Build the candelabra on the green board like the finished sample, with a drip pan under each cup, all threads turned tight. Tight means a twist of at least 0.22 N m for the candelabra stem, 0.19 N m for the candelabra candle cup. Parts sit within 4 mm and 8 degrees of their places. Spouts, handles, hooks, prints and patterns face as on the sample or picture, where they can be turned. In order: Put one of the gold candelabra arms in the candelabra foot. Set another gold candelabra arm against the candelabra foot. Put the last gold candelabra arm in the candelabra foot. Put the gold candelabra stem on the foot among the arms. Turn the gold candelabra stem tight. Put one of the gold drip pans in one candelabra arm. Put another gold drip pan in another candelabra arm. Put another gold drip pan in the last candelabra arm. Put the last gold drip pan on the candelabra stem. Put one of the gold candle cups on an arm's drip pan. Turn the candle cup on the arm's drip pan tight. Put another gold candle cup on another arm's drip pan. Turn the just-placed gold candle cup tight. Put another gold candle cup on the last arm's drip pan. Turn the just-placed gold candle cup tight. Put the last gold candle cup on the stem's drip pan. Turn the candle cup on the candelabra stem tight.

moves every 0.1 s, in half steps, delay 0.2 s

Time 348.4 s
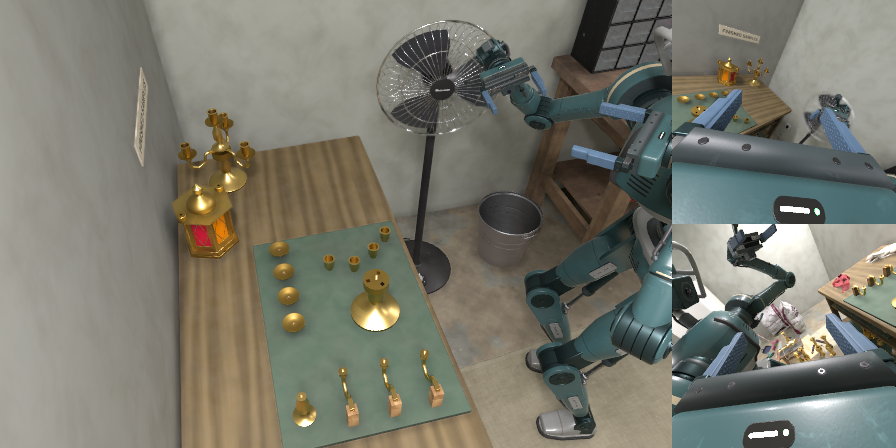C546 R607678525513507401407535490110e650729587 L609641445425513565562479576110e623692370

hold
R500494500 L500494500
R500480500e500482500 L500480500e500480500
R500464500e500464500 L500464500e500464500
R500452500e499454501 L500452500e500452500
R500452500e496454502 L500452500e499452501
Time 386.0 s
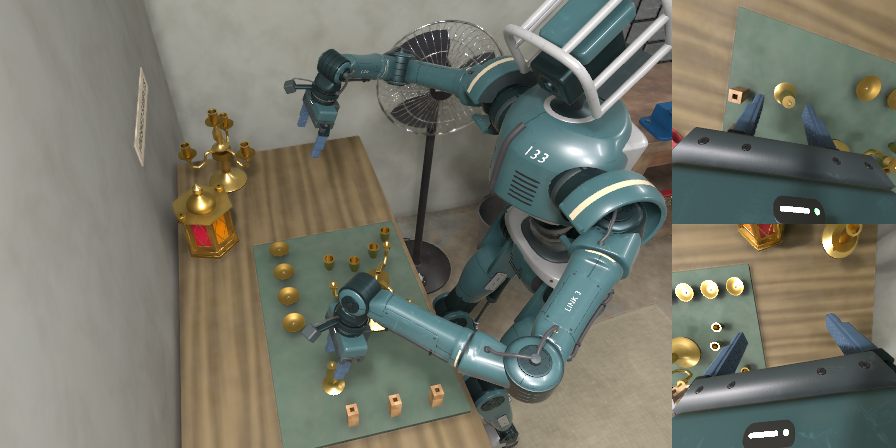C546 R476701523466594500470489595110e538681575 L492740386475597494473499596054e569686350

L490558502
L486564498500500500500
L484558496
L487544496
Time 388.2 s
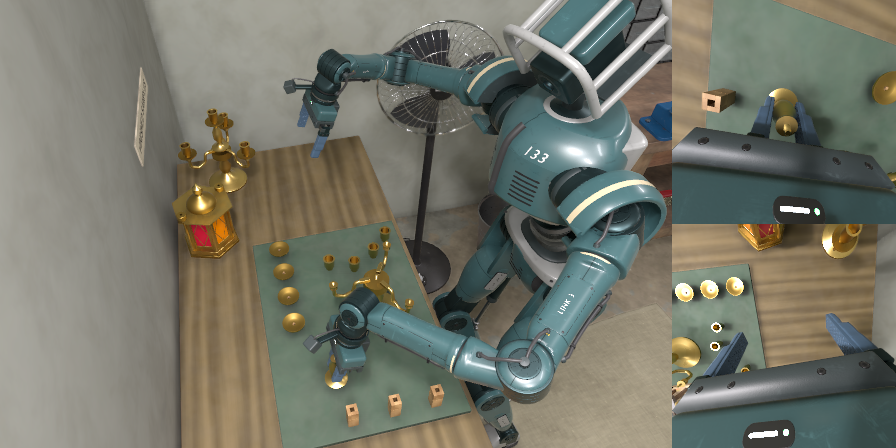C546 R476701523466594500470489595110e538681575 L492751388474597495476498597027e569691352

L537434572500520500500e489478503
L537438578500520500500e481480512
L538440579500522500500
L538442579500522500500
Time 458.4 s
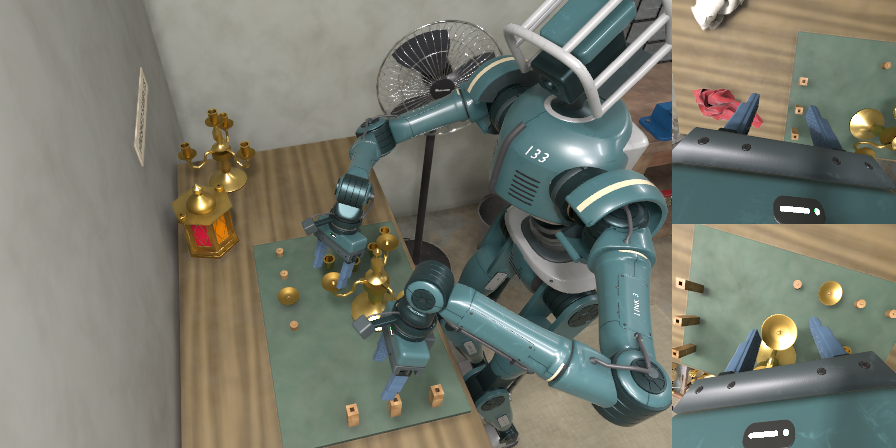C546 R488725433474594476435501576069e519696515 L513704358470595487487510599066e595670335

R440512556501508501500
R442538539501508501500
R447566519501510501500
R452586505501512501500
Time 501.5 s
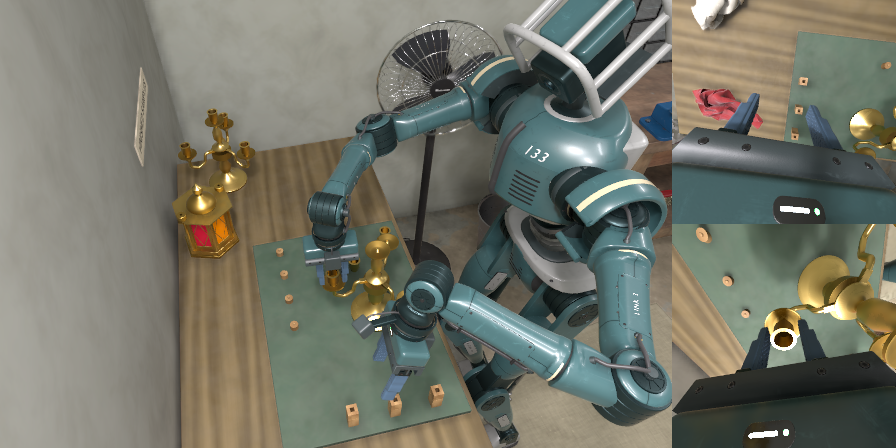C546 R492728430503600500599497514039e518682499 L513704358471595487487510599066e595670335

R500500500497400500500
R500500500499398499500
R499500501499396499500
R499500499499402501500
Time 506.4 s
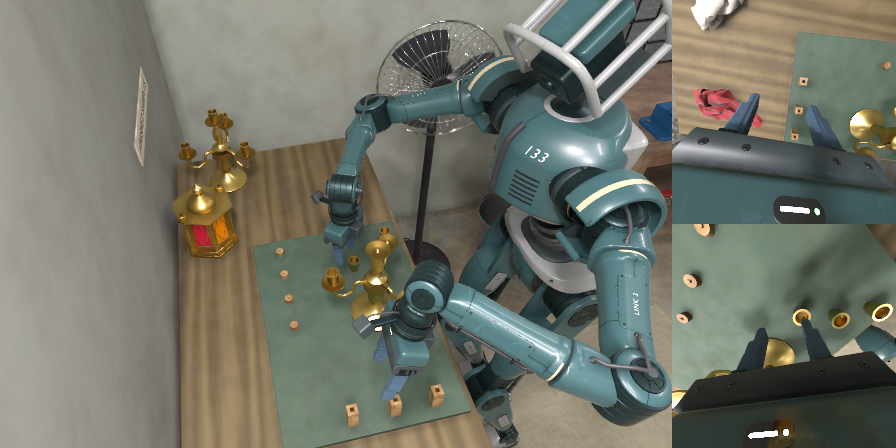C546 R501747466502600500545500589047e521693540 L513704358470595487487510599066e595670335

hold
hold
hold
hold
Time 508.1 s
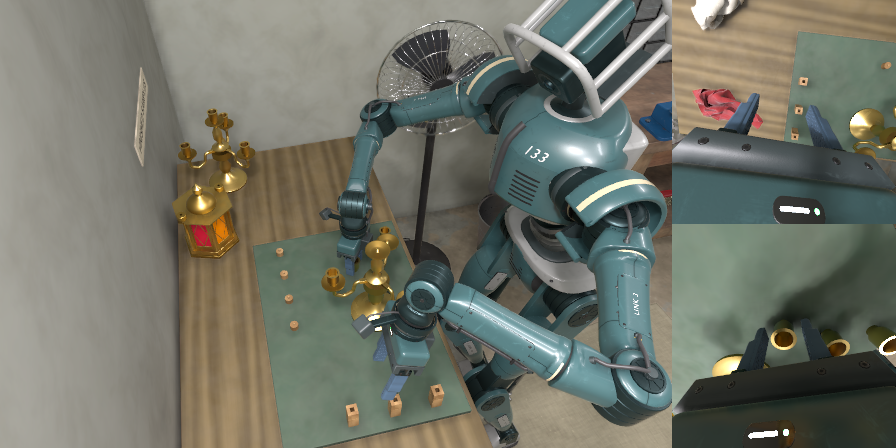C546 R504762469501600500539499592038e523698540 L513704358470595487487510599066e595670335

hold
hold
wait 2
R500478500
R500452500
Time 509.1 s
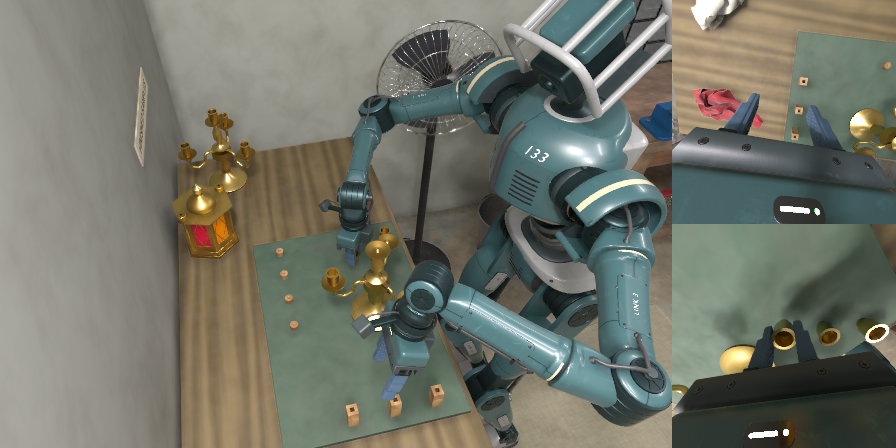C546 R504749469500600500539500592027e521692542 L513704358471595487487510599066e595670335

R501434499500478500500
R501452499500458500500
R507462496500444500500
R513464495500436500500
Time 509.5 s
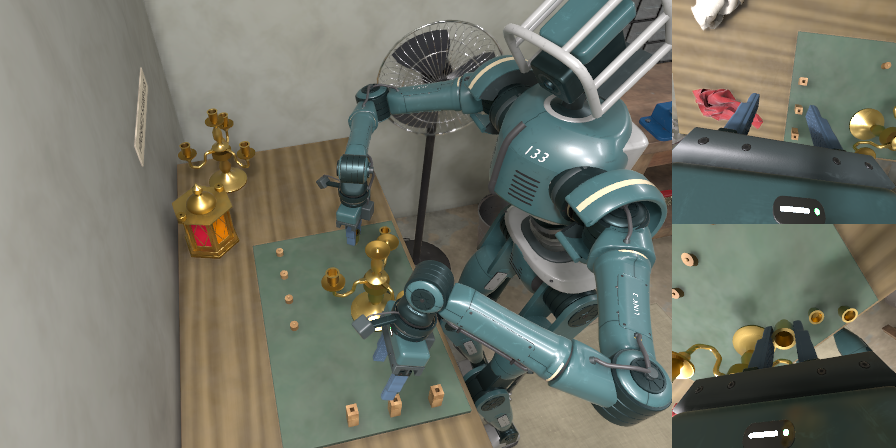C546 R504733469500600500529500596027e519686541 L513704358471595487487510599066e595670335

R520468494500436500500
R524472492500436500500
R527476492500436500500
R529480489501436499500
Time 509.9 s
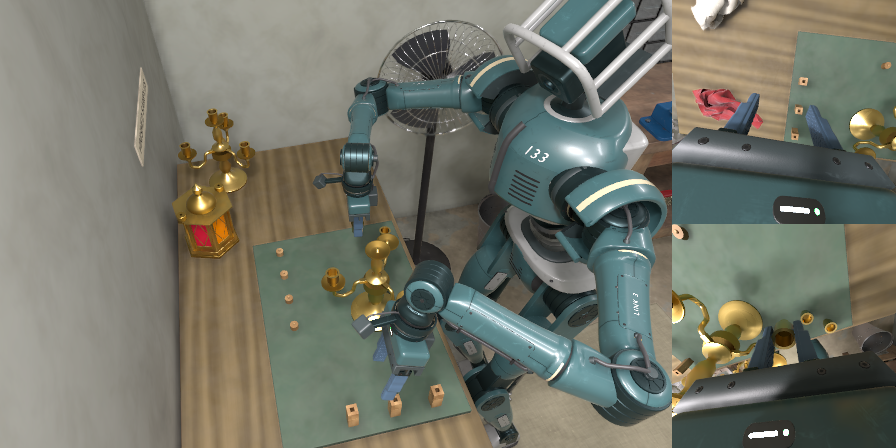C546 R507725468500600500483500598027e518682541 L513704358471595487487510599066e595670335

R534486487501436499500
R534488487500434500500
R535490489500436500500
R535494489500436500500
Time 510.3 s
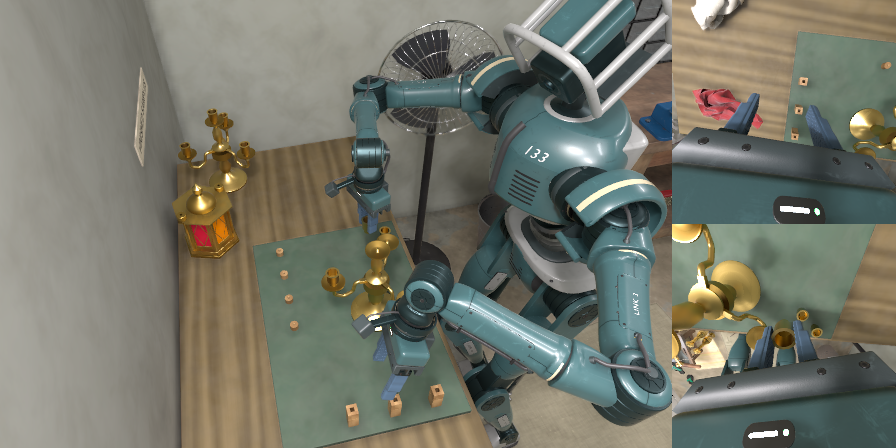C546 R514721465501600501438500579027e517680538 L513704358471595487487510599066e595670335

R536496487500436500500
R536496487499436499500
R536498487500436500500
R535498486500436500500
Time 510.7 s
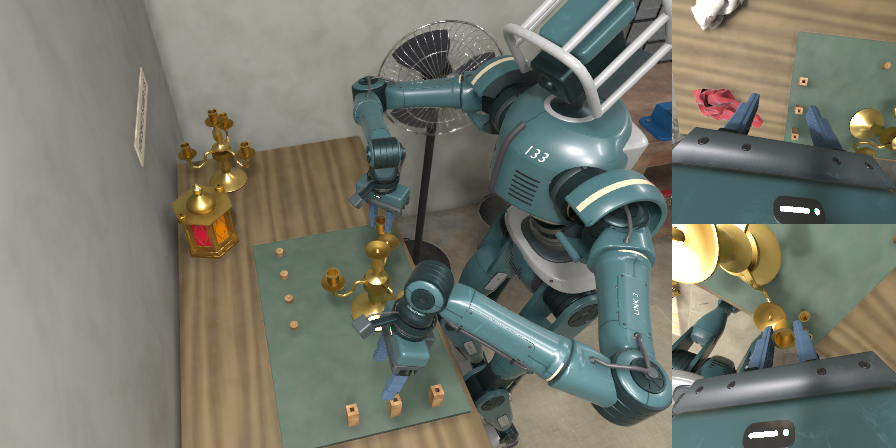C546 R522720463500600501409500541027e516679535 L513704358471595487487510599066e595670335

R533498482501434499500
R532498480501436499500
R529498478500436500500
R529498475499436499500
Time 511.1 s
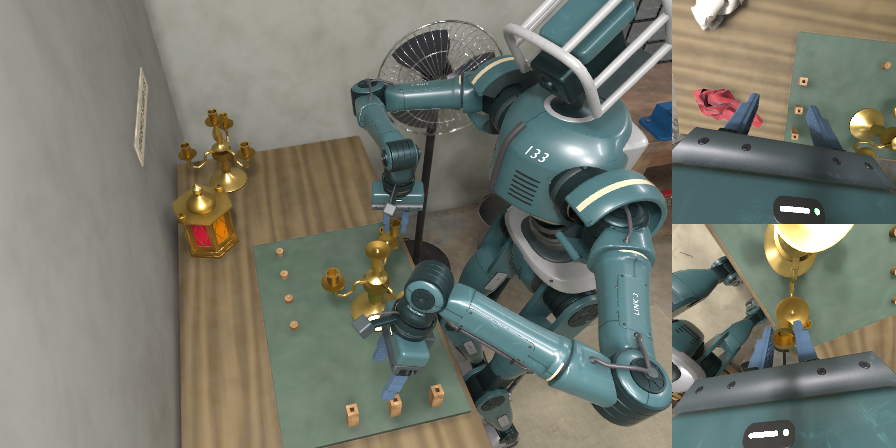C546 R529720459500600501400500493027e515679530 L513704358471595487487510599066e595670335

R526498472499436499500
R521498468500434500500
R517498467500434500500
R513498466500436500500
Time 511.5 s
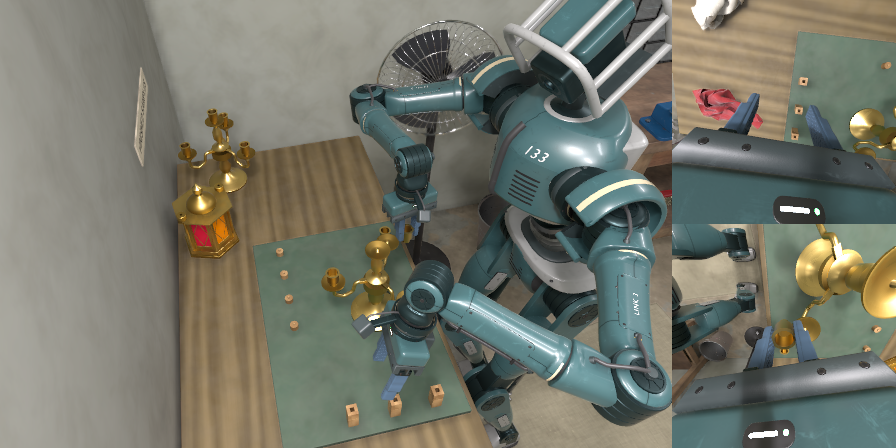C546 R534720455500600501412501453027e515678525 L513704358471595487487510599066e595670335

R509496464500436500500
R506496462500436500500
R503498462500436500500
R499500463500434500500
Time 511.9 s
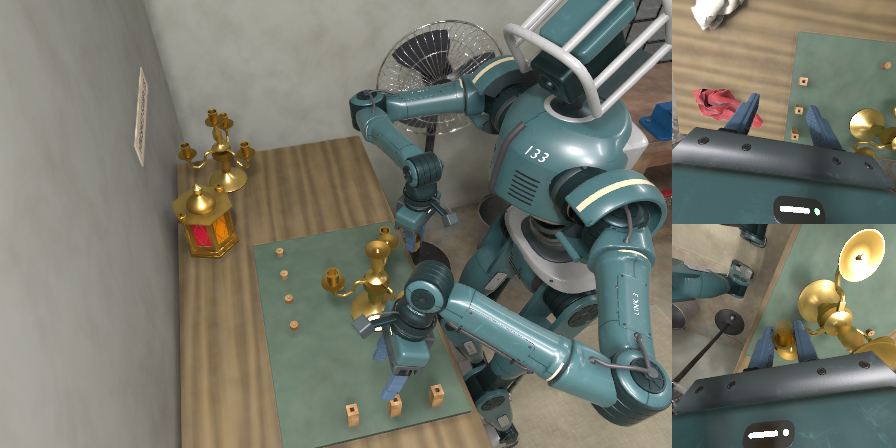C546 R537719447500600501444501417027e515677517 L513704358471595487487510599066e595670335

R496498463500434500500
R494498462500436500500
R492498462500436500500
R490498464500436500500
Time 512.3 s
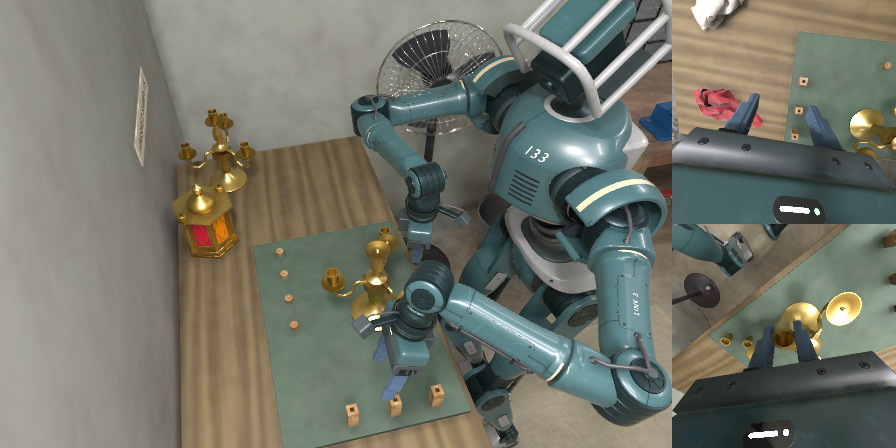C546 R537719439500600501490501401027e515675509 L513704358471595487487510599066e595670335

R490498464499434499500
R490498464500434500500
R490498464500436500500
R490498464500436500500
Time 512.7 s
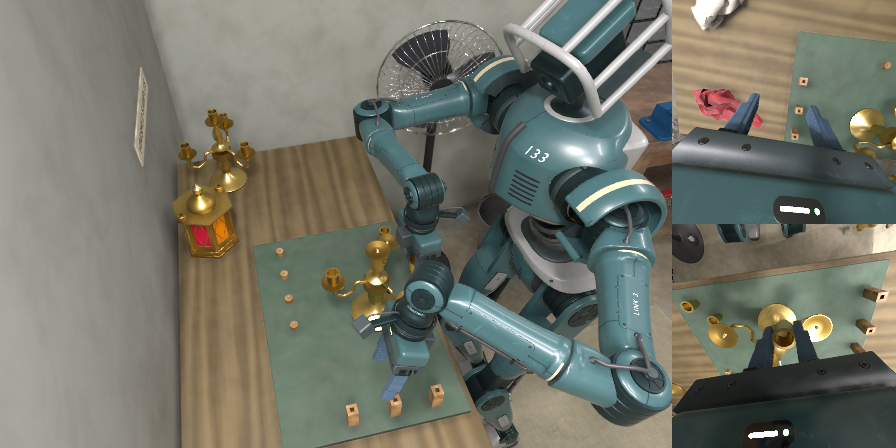C546 R535718430500600501543501410027e517673500 L513704358471595487487510599066e595670335

R490498464500434500500
R490498464500434500500
R490498466500440500500
R492498471500448500500
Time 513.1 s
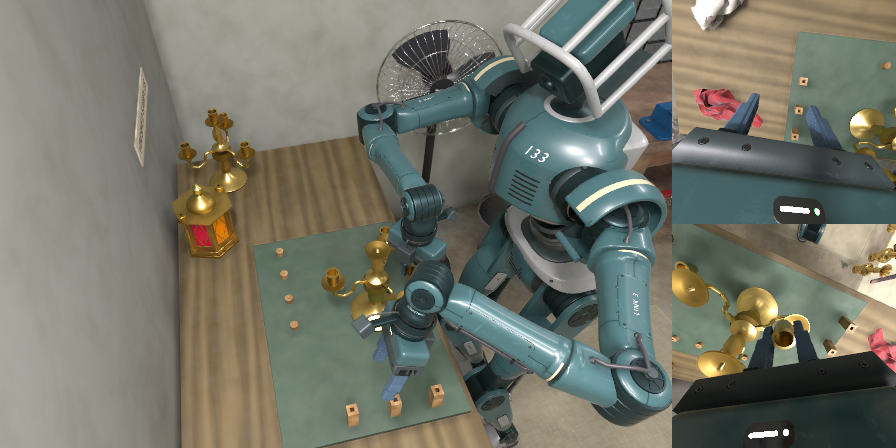C546 R533718423500600501576501435027e519672495 L513704358471595487487510599066e595670335

R497498483500468500500
R500500494
R500500500
hold
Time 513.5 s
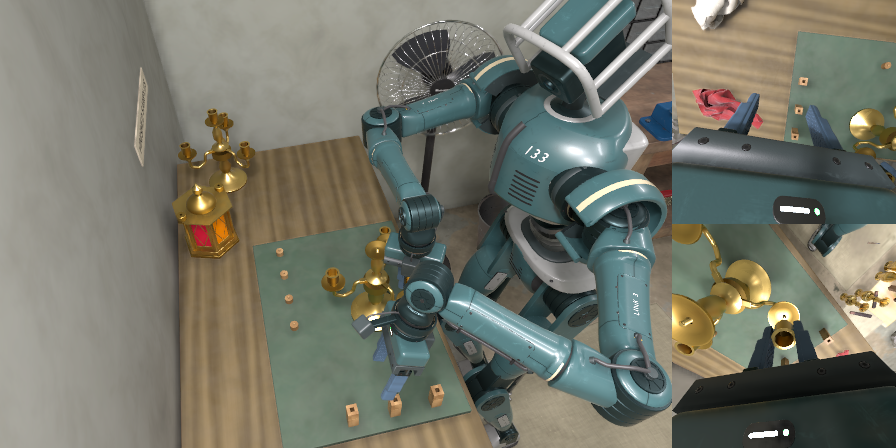C546 R532718417500600502594500467027e521671490 L513704358471595487487510599066e595670335

R500502500
R501510501
R501520501
R501524501
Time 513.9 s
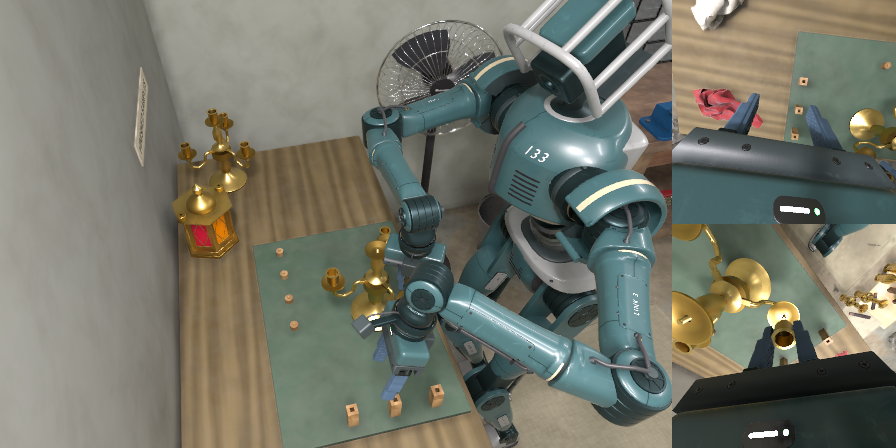C546 R532719417500600501595500467027e521671490 L513704358470595487487510599066e595670335

R500520500500500503500
R499512501
R500504500500498500500
hold
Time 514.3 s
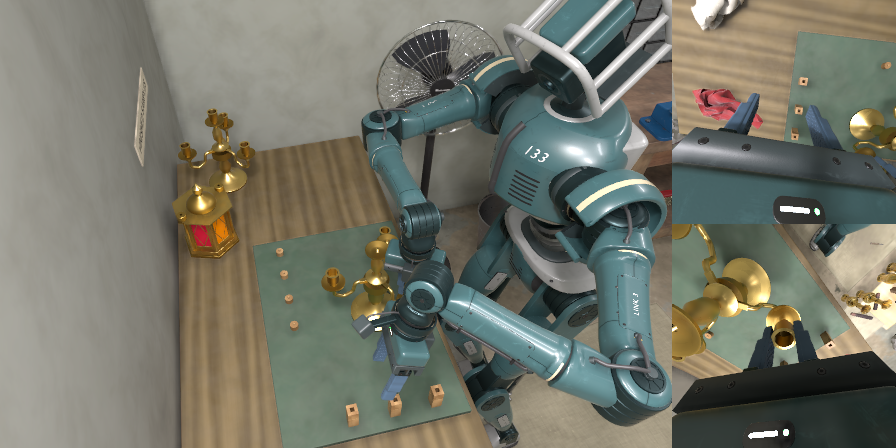C546 R532723417499600501594502467027e521673490 L513704358471595487487510599066e595670335

R500498500
hold
R500500500
R500504500
R500508500
R500508500
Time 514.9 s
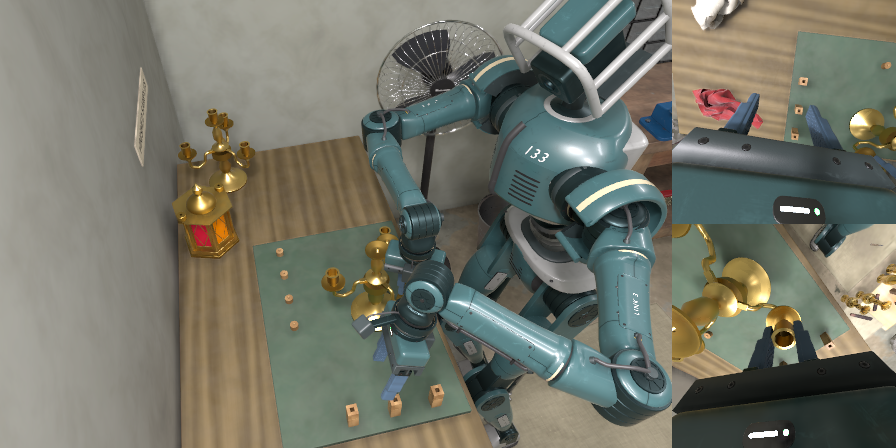C546 R532723417499600501595501468027e521673490 L513704358470595487487510599066e595670335

R500510500
R500510500
R500510500
R500510500
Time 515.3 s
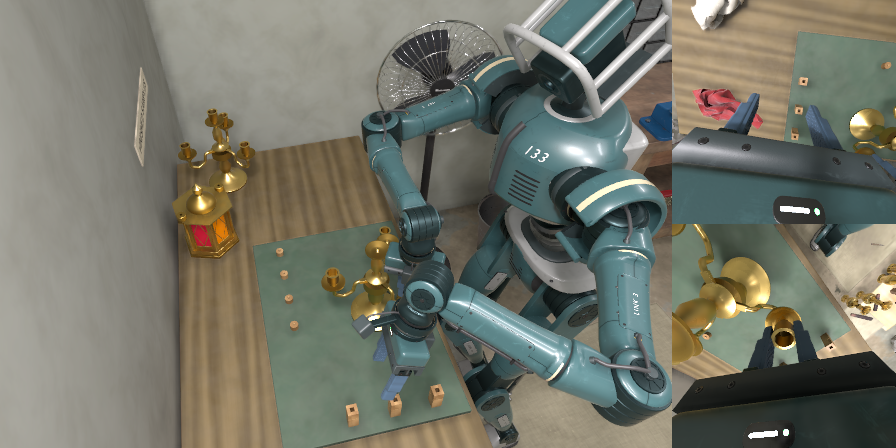C546 R532725417499600501595501468027e521674490 L513704358470595487487510599066e595670335

R500500500
hold
hold
hold
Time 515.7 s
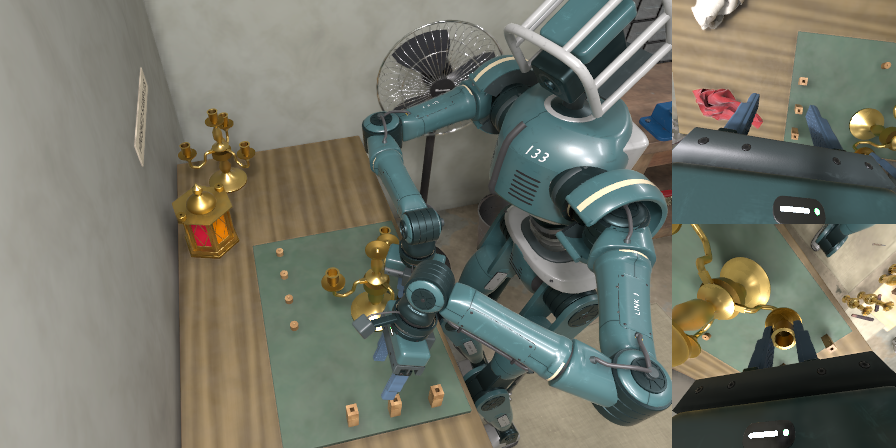C546 R532726417499600502595501468027e521674490 L513704358470595487487510599066e595670335

hold
hold
R500500500499546501500
R500500500499592501500
R500500500499610501500
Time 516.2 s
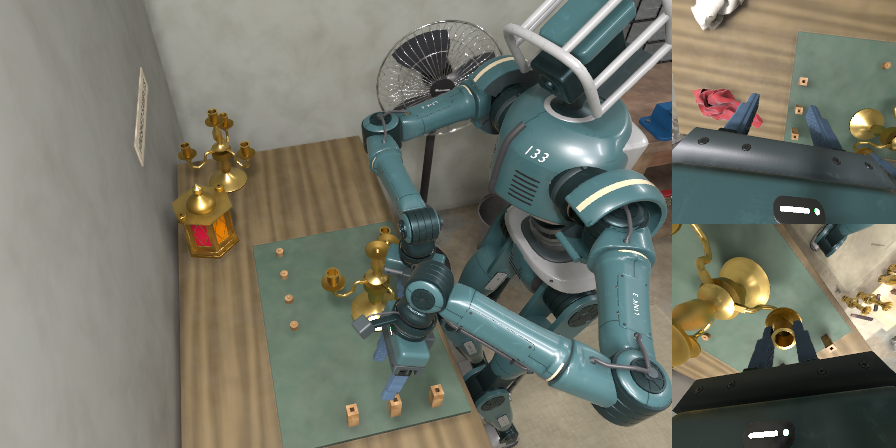C546 R532726417499600501590502456027e521675490 L513704358471595487487510599066e595670335

R500500500499610501500
R500500500499610501500
R500500500499610501500
R500500500499610501500
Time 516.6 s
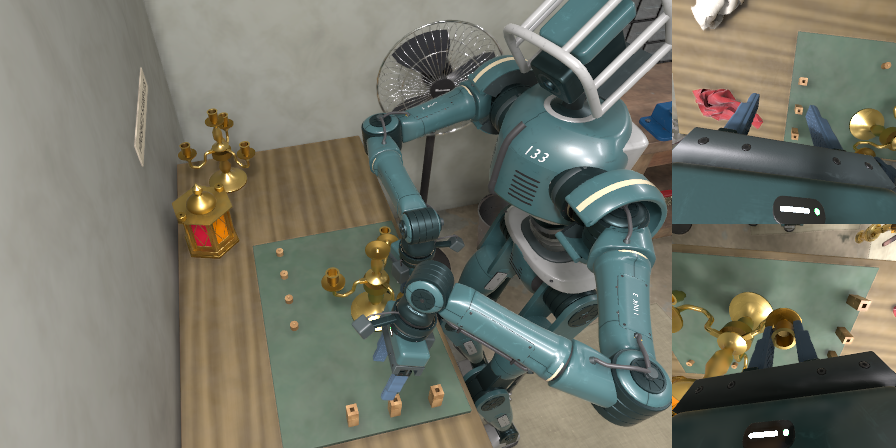C546 R532726417499600502529502404027e521676490 L513704358470595487487510599066e595670335

R500500500499610501500e501514501
R500500500499612501500
R500500500499612501500
R501500501499610501500
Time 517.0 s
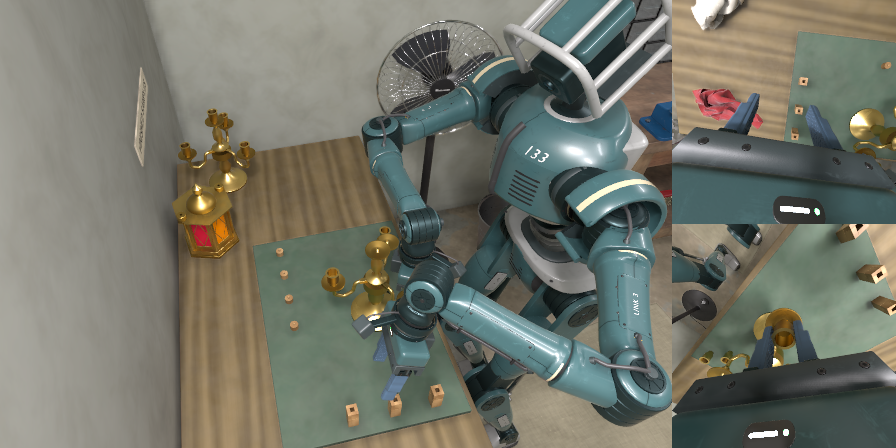C546 R532726417499600502459501409027e521677490 L513704358471595487487510599066e595670335

R501500501499610501500
R500500500499610501500
R500500500499610501500e504518498
R500500500499612501500
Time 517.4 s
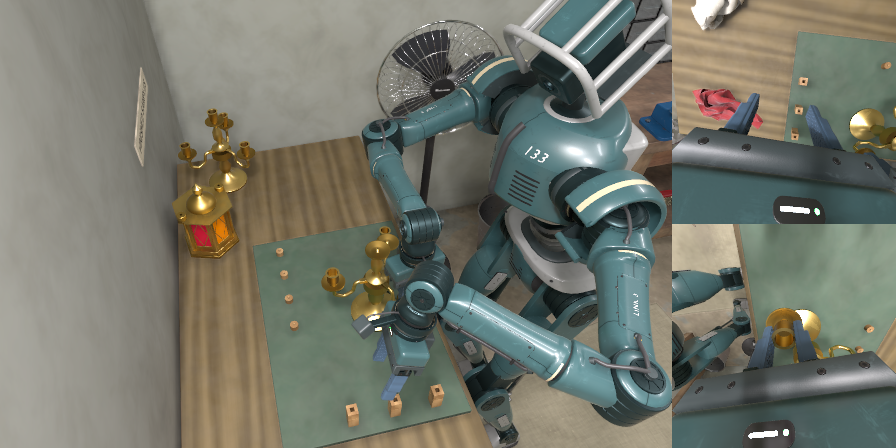C546 R532726417499600502403500478027e522680490 L513704358470595487487510599066e595670335

R500500500499606501500e500506506
R500500500499580501500e497490503
R500500500499552501500
R500500500499540501500
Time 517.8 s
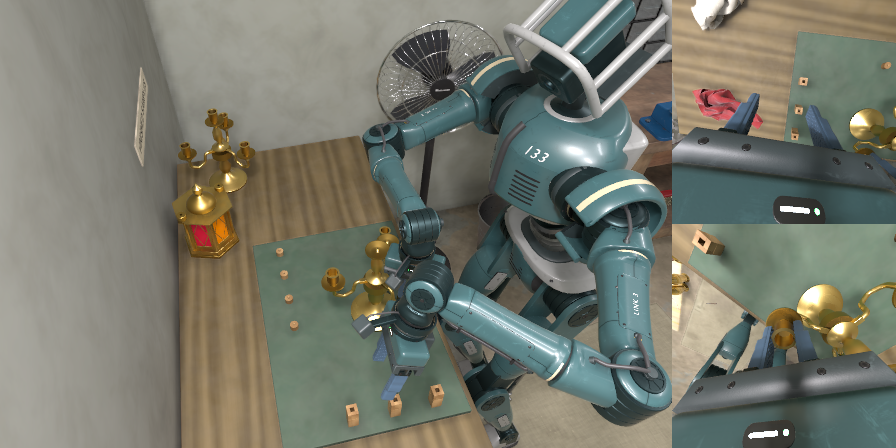C546 R532726417499600502413498549027e522681489 L513704358470595487487510599066e595670335

R500500500499536499500
R500500500499536499500
R500502500499536501500
R500502500499536501500
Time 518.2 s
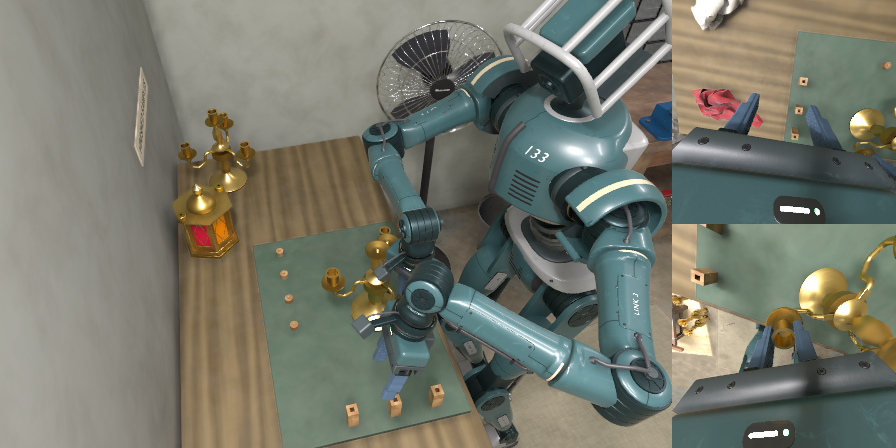C546 R532726417499600502430498572027e522681490 L513704358471595487487510599066e595670335

R500500500500536500500
R500500500499536499500
R500500500497536500500
R500502500499536501500
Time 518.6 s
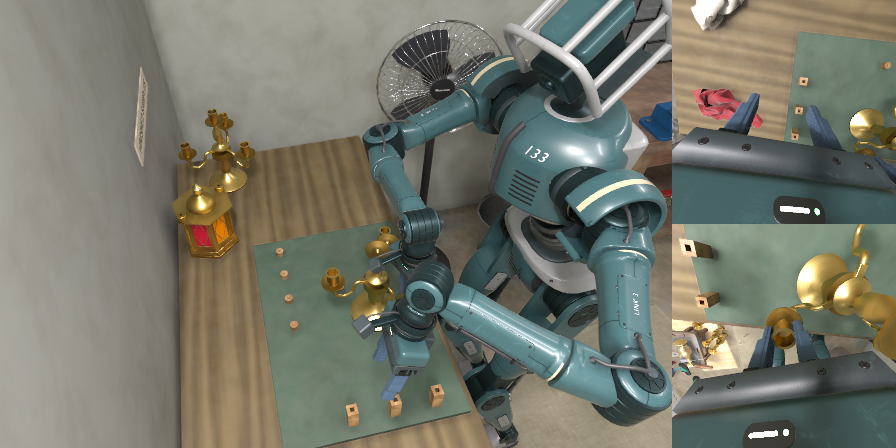C546 R532726417499600502452498588027e522682489 L513704358471595487487510599066e595670335

R500502500500542500500
R500502500500566500500e497490503
R500500500497594500500e494482503
R500500500497608500500
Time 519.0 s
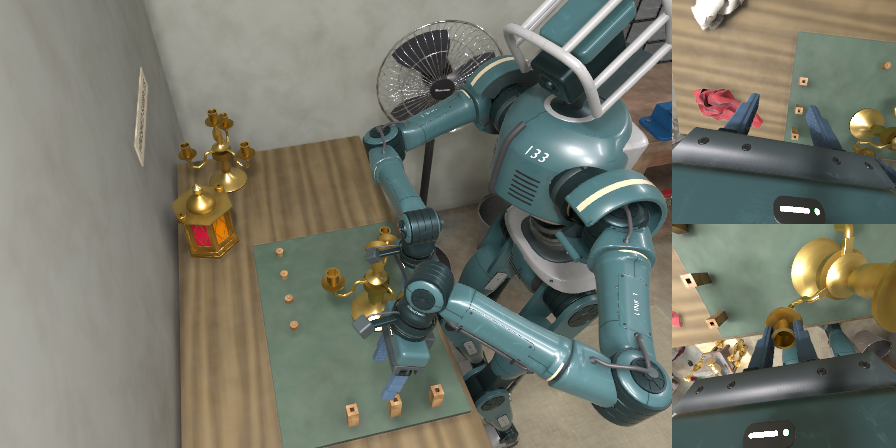C546 R532726417499600502478498598027e522683489 L513704358470595487487510599066e595670335

R500502500499610501500
R501502499499610501500
R500500500499604501500
R500500500497564500500
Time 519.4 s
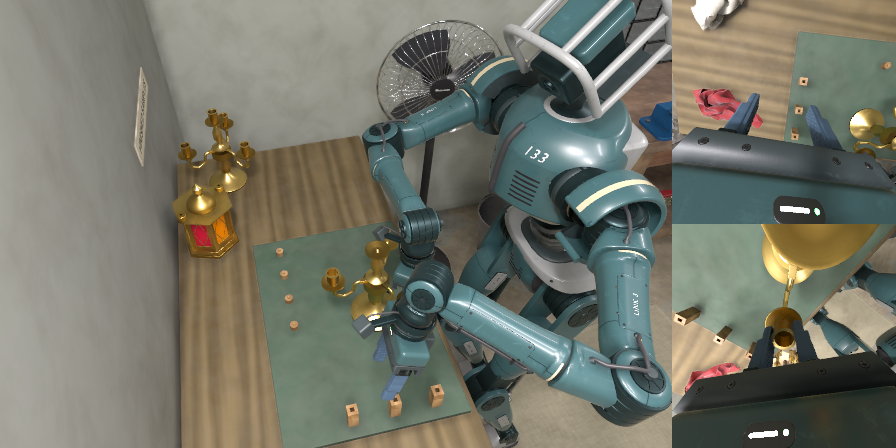C546 R532726417499600502554499584027e522681489 L513704358470595487487510599066e595670335

R500500500499524501500
hold
hold
R500502500500500500512
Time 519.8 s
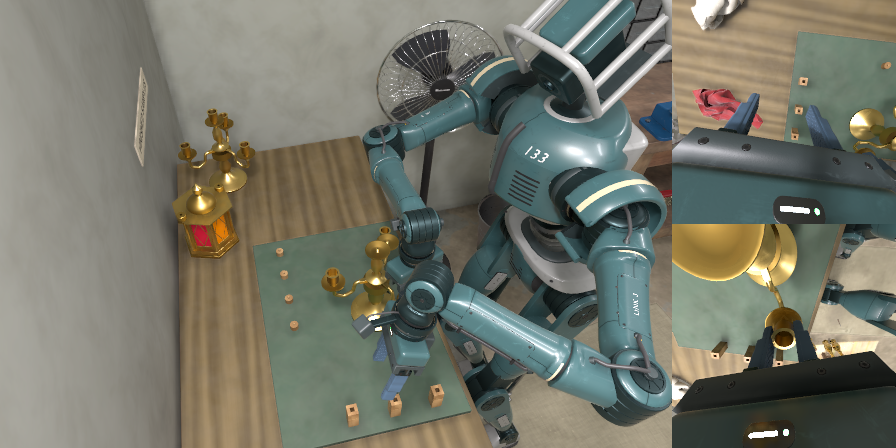C546 R532726417499600502582500557027e522683489 L513704358470595487487510599066e595670335

hold
hold
hold
R500500500500492500500
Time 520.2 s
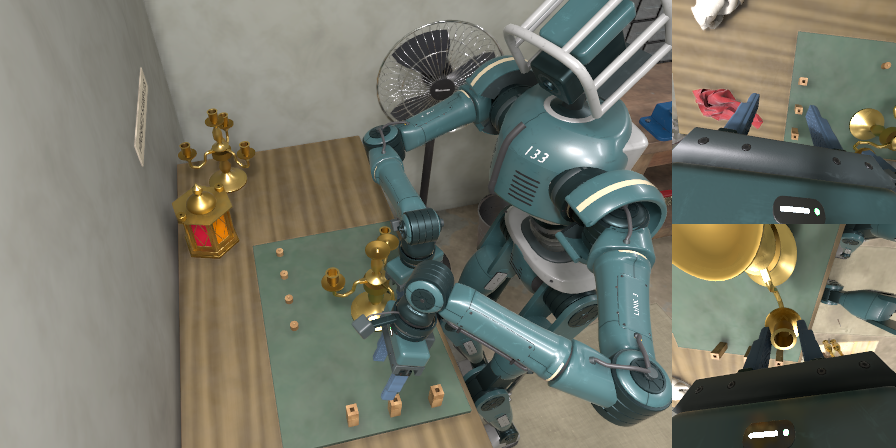C546 R532726417499600502583500557039e522683489 L513704358470595487487510599066e595670335

R500500500500456500500
R500500500501418499500
R500500500501400499500
R500500500501396499500
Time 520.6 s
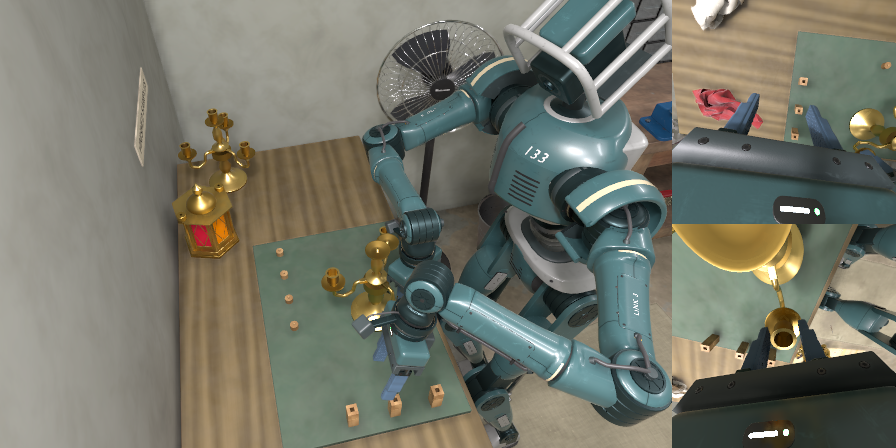C546 R532727417499600502568500573039e522682490 L513704358470595487487510599066e595670335

R500500500501396499500
R500500500501396499500
R499500501501396499500
R499500501501396499500
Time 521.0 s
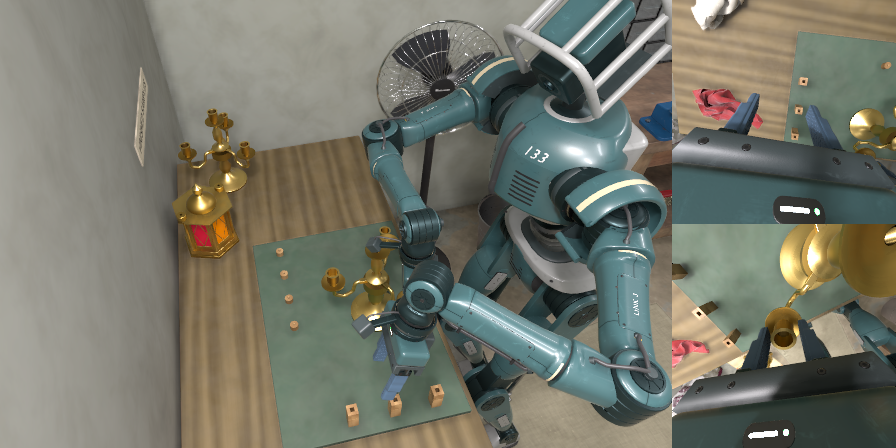C546 R532727417499600502498498600039e521680490 L513704358470595487487510599066e595670335

R500500500501396499500
R500500500501396499500e500498500
R500500500501396499500
R500500500501394499500
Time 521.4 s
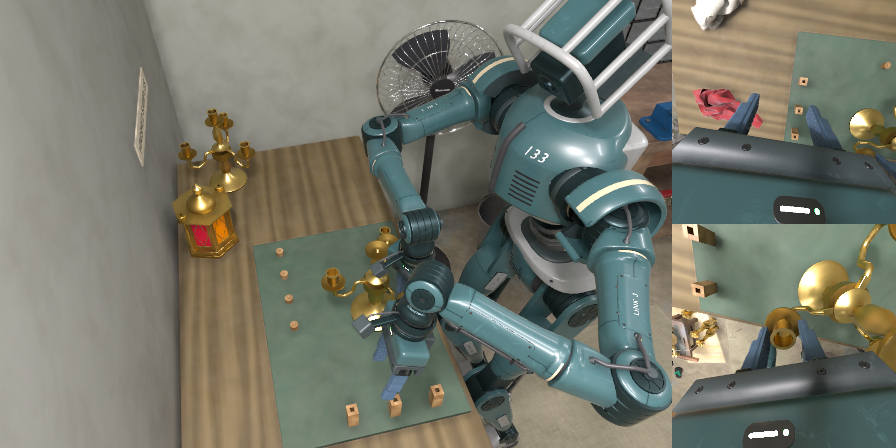C546 R532727417499600502422498562039e521677490 L513704358470595487487510599066e595670335

R500500500501394499500
R500500500501396499500
R500500500501396499500
R500500500501396499500
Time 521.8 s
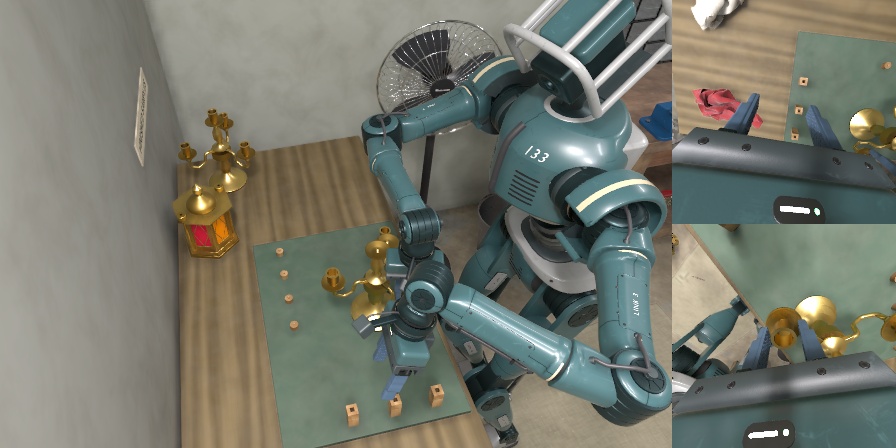C546 R532727417499600502401499489039e521675490 L513704358471595487487510599066e595670335

R500500500501396499500
R500500500501396499500
R500500500501396499500
R500500500501394499500
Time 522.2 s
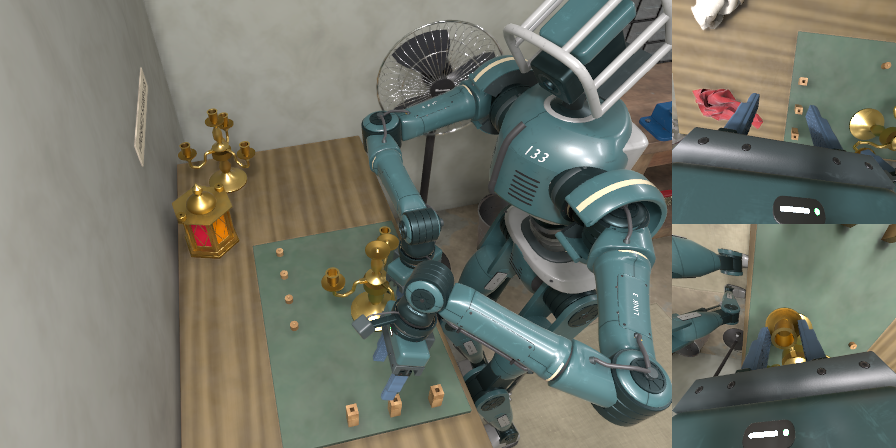C546 R532727417499600502436501423039e521674490 L513704358471595487487510599066e595670335

R500500500501396499500
R500500500501396499500
R500500500501396499500e500502500
R500500500501396499500
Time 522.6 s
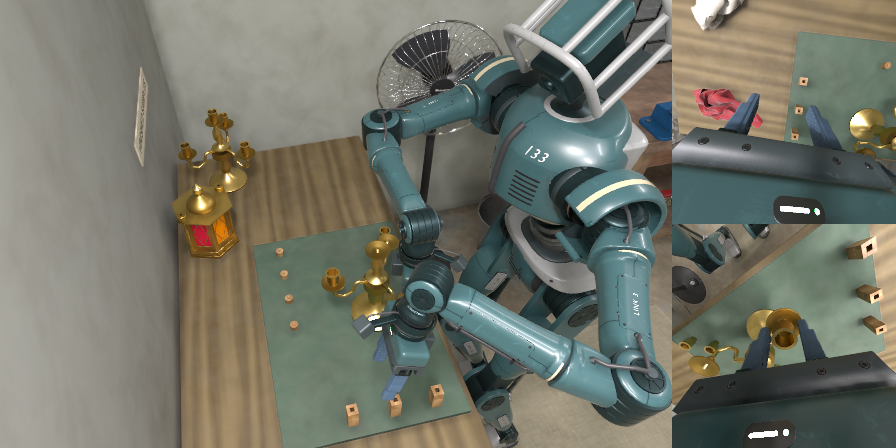C546 R532727417499600501509502400039e520672490 L513704358470595487487510599066e595670335

R500500500501396499500
R499500501501396499500
R500500500501396499500
R500500500501402499500
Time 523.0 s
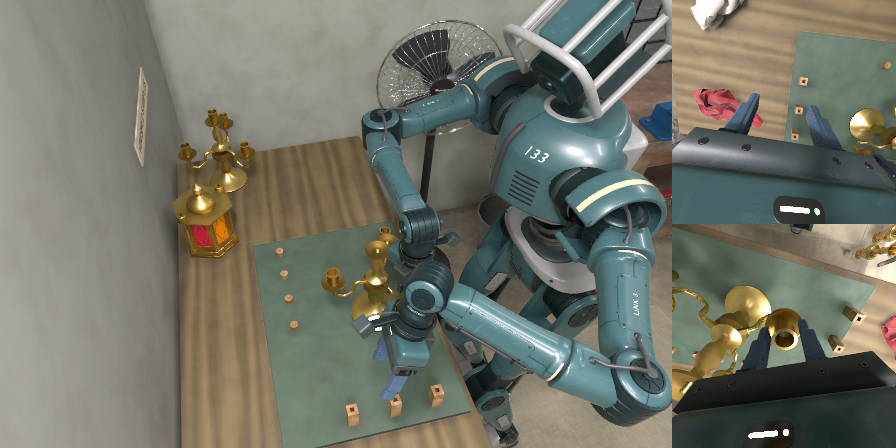C546 R532727417499600501570501429039e520672490 L513704358470595487487510599066e595670335

R500500500500438500500
R500500500500478500500
hold
R500500500501500501478
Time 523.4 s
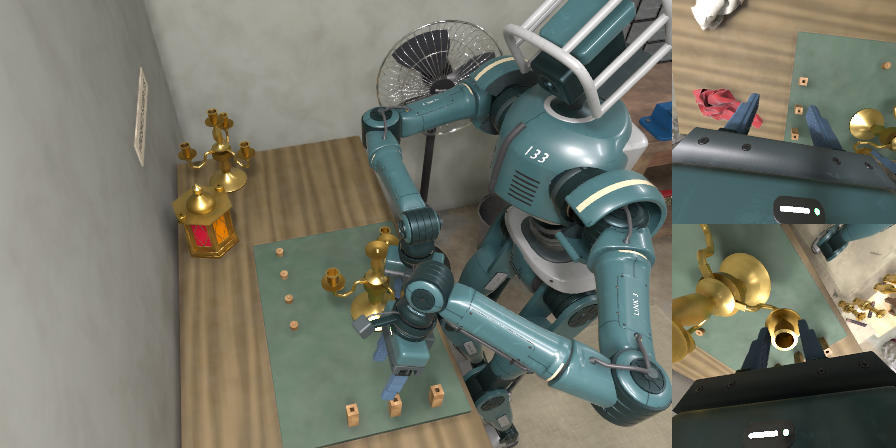C546 R532727417499600501597501477039e520672490 L513704358470595487487510599066e595670335

hold
R500500500500500500500
hold
hold
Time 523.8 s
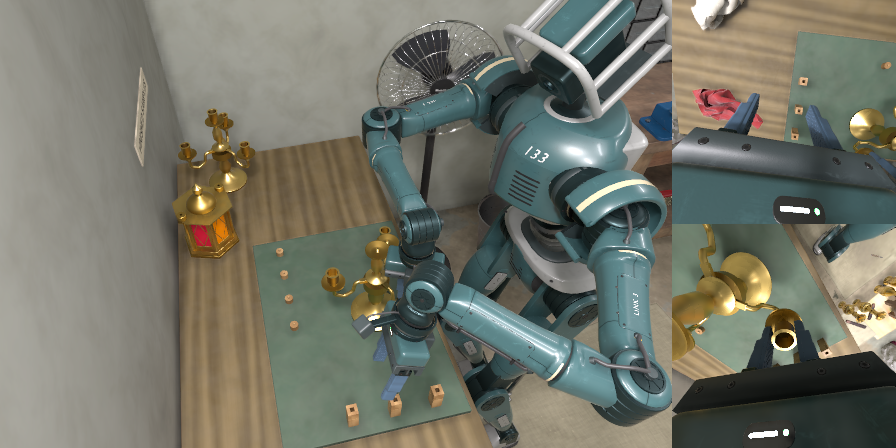C546 R532727417499600502597501477027e520671490 L513704358470595487487510599066e595670335

hold
R500500500500508500500
R500500500500546500500
R500500500499588501500
R500500500499608501500
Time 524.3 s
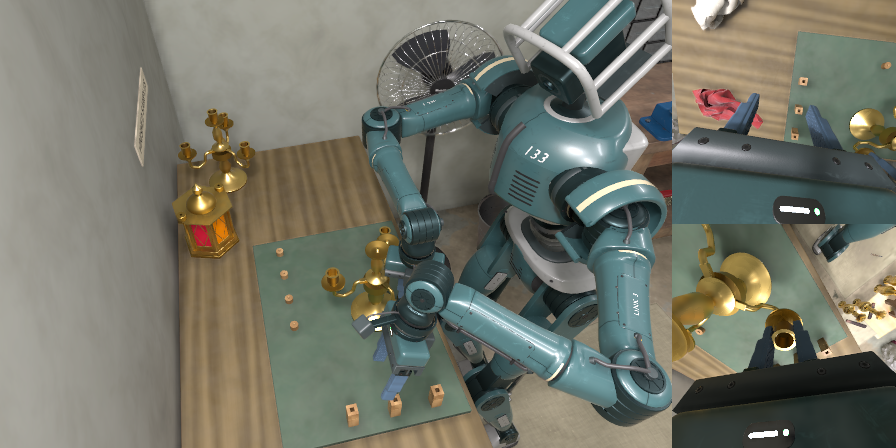C546 R532727417499600502596501471026e520671490 L513704358470595487487510599066e595670335

R499500501497612500500
R499500501497612500500e500512500
R499502501499610501500
R500502500499612501500
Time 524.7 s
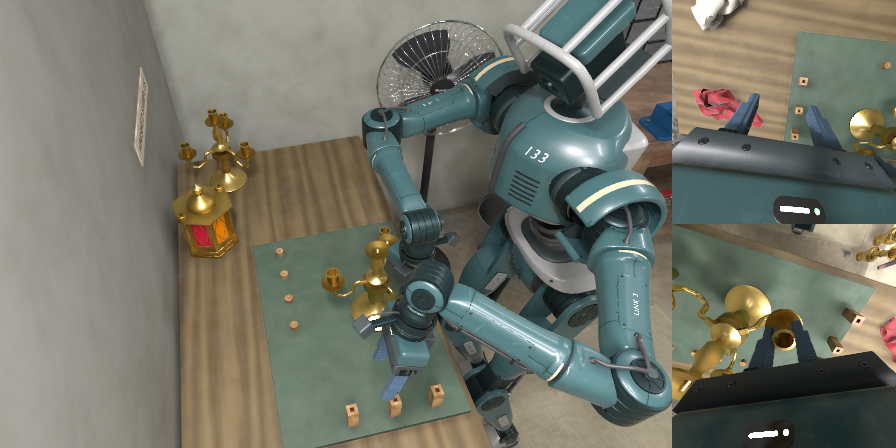C546 R532726417499600501547502412026e520673490 L513704358470595487487510599066e595670335

R499502501499612501500
R499502501499612501500
R499502501499612501500
R499502501499612501500
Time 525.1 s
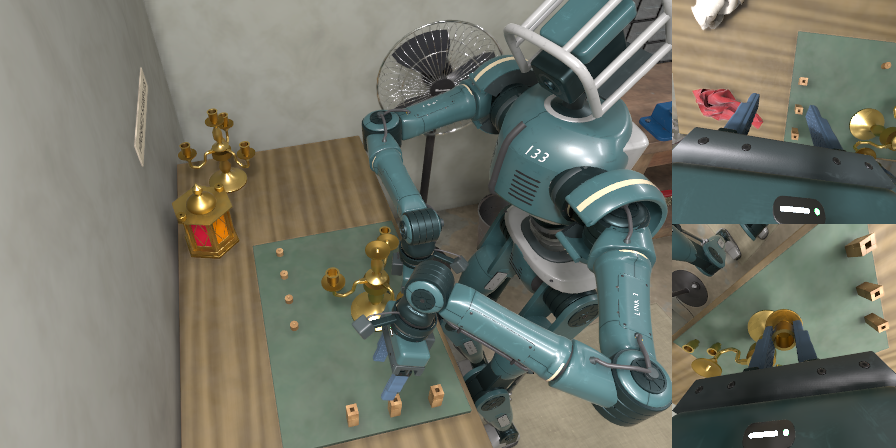C546 R532727417499600502467501406026e521674490 L513704358470595487487510599066e595670335

R499502501499612501500
R499502501499612501500
R500502503499610501500
R500502503499610501500
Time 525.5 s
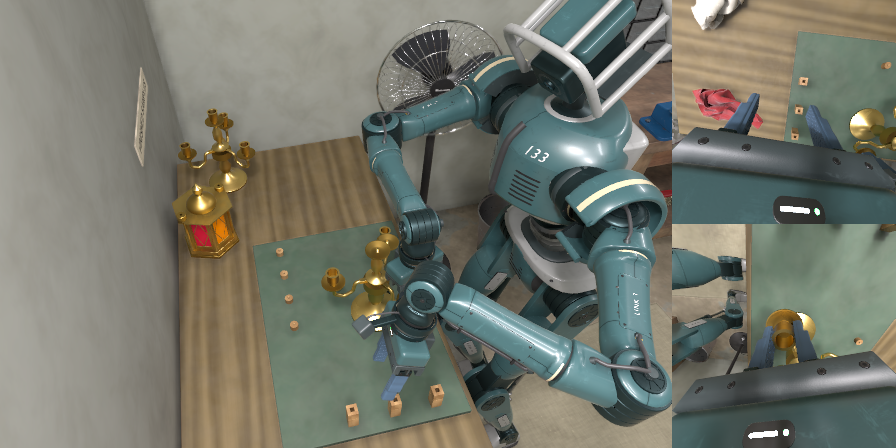C546 R532727417499600502412500452026e521675490 L513704358470595487487510599066e595670335

R499502501499612501500e501516501
R499500501499612501500
R499500501499612501500
R500500503499612501500
